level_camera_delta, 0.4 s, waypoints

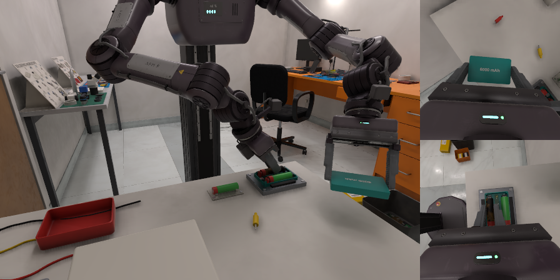R 157 306 575, 54 82 18, 31 0 -95, 17. L 283 255 419, -22 81 -54, -93 0 37, 95. Base. Camera 343, -1 37 93, 100 3 0

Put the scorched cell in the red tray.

R499484500500500500484 L500500500500500500487 B500500500
